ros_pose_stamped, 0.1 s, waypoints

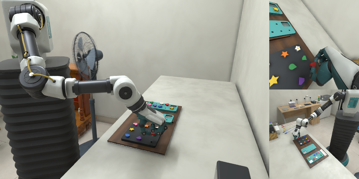R 469 -553 43, 0 0 -100, 98 -18 0, 6, tips 18 31 106, 18 62 108, 6 44 67, -9 40 59, -21 39 54. Base. Camera 244 -1144 452, 23 91 -33, 97 -25 0
pose: {position: {x: 0.4687, y: -0.5530, z: 0.0426}, orientation: {x: 0.768, y: 0.640, z: 0.002, w: 0.001}}
gripper: {position: 0.0063}
thumb: {thumb_x: 0.0178, thumb_y: 0.0314, thumb_z: 0.1063}
index: {index_x: 0.0185, index_y: 0.0616, index_z: 0.1078}
middle: {middle_x: 0.0063, middle_y: 0.0436, middle_z: 0.0667}
ring: {ring_x: -0.0094, ring_y: 0.0400, ring_z: 0.0594}
little: {little_x: -0.0208, little_y: 0.0388, little_z: 0.0539}
base: {forward: 0.0000, left: 0.0000, turn_left: 0.000}

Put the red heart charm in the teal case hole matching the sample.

pose: {position: {x: 0.5206, y: -0.4637, z: 0.0559}, orientation: {x: 0.912, y: 0.410, z: 0.003, w: 0.000}}
gripper: {position: 0.0000}
thumb: {thumb_x: 0.0178, thumb_y: 0.0343, thumb_z: 0.1050}
index: {index_x: 0.0190, index_y: 0.0570, index_z: 0.1057}
middle: {middle_x: 0.0063, middle_y: 0.0446, middle_z: 0.0631}
ring: {ring_x: -0.0104, ring_y: 0.0418, ring_z: 0.0568}
little: {little_x: -0.0207, little_y: 0.0399, little_z: 0.0523}
base: {forward: 0.0001, left: -0.0001, turn_left: 0.000}
